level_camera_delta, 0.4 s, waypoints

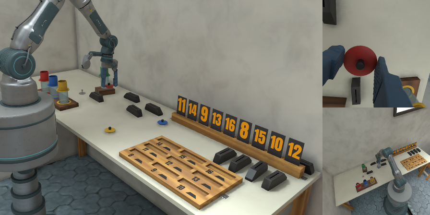R -303 579 1764, -11 99 -6, -89 -13 -43, 54. Base. Camera 740, 1 37 93, 100 -3 0

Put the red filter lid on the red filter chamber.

R365485570501500501498 B500500500
